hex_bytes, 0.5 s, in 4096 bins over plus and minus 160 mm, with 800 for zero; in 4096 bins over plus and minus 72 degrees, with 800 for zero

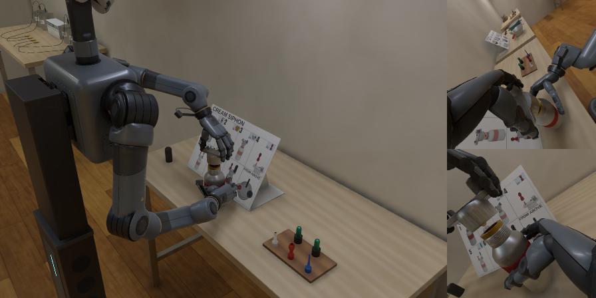R -36 915 1355, -32 30 90, 94 0 33, 96, tips 17 -11 122, 29 104 124, 6 105 125, -18 105 121. L -43 782 1370, 0 100 0, -78 0 63, 92, tips 17 9 123, 28 -97 125, 6 -102 125, -17 -93 121. Base. Camera 1010, -1 49 87, 100 1 0

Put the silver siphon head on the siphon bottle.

81E7F790C80080080000080080080080080080080080080080080080080080080080080080030D80080080080D8017F6800800800800800800800800800
